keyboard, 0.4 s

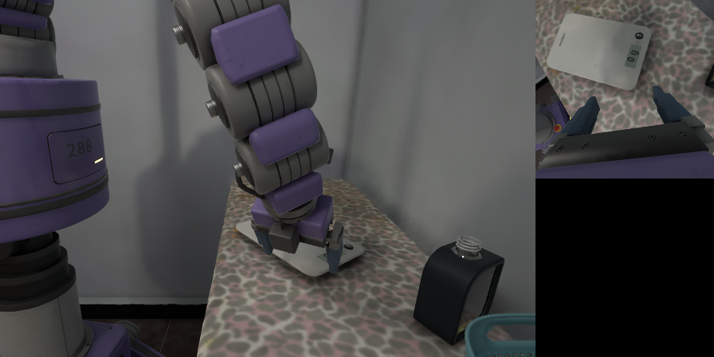R 63 247 434, 22 84 49, 91 0 -41, 94. Camera 1044, 1 29 96, 100 -5 0

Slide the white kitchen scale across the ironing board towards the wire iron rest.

> d4 f4 w2 q1
